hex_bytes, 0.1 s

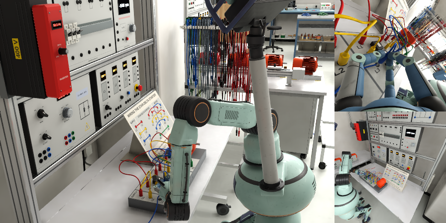R -24 777 1221, -15 14 98, 97 -19 18, 5, tips 0 -22 145, 5 -1 147, -5 1 148. Base. Camera 881, -1 36 93, 100 3 0

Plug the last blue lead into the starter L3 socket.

7E47F880D800800800DDB800800800800800800800800800800800800
